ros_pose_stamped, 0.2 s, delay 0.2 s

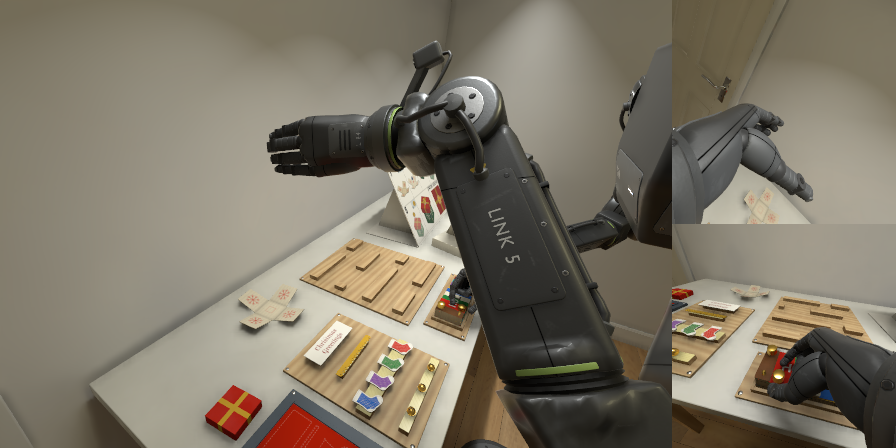R 298 -29 847, 9 56 -82, 99 -12 3, 17, tips 12 19 104, 13 60 105, 5 37 62, -9 33 55, -18 32 50. L 492 260 1223, 74 -61 -27, -64 -77 -1, 81, tips 13 10 103, 18 -89 104, 3 -89 105, -11 -90 102, -24 -88 86. Base. Camera 236 597 1296, 49 -76 -42, -84 -55 2
right_pose: {position: {x: 0.2980, y: -0.0295, z: 0.8467}, orientation: {x: -0.713, y: -0.634, z: -0.233, w: 0.188}}
right_gripper: {position: 0.0168}
right_thumb: {thumb_x: 0.0125, thumb_y: 0.0189, thumb_z: 0.1042}
right_index: {index_x: 0.0126, index_y: 0.0599, index_z: 0.1054}
right_middle: {middle_x: 0.0051, middle_y: 0.0367, middle_z: 0.0620}
right_ring: {ring_x: -0.0085, ring_y: 0.0333, ring_z: 0.0554}
right_little: {little_x: -0.0180, little_y: 0.0325, little_z: 0.0501}
left_pose: {position: {x: 0.4915, y: 0.2603, z: 1.2227}, orientation: {x: 0.748, y: -0.274, z: 0.571, w: 0.199}}
left_gripper: {position: 0.0806}
left_thumb: {thumb_x: 0.0126, thumb_y: 0.0103, thumb_z: 0.1033}
left_index: {index_x: 0.0177, index_y: -0.0890, index_z: 0.1043}
left_middle: {middle_x: 0.0033, middle_y: -0.0895, middle_z: 0.1053}
left_ring: {ring_x: -0.0106, ring_y: -0.0901, ring_z: 0.1021}
left_little: {little_x: -0.0237, little_y: -0.0879, little_z: 0.0858}
base: {forward: 0.0000, left: 0.0000, turn_left: 0.000}

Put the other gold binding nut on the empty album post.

right_pose: {position: {x: 0.2978, y: -0.0301, z: 0.8440}, orientation: {x: -0.713, y: -0.634, z: -0.233, w: 0.188}}
right_gripper: {position: 0.0130}
right_thumb: {thumb_x: 0.0125, thumb_y: 0.0220, thumb_z: 0.1042}
right_index: {index_x: 0.0126, index_y: 0.0559, index_z: 0.1054}
right_middle: {middle_x: 0.0055, middle_y: 0.0366, middle_z: 0.0615}
right_ring: {ring_x: -0.0086, ring_y: 0.0336, ring_z: 0.0549}
right_little: {little_x: -0.0178, little_y: 0.0325, little_z: 0.0503}
left_pose: {position: {x: 0.4915, y: 0.2603, z: 1.2226}, orientation: {x: 0.748, y: -0.274, z: 0.571, w: 0.199}}
base: {forward: 0.0001, left: 0.0000, turn_left: 0.000}
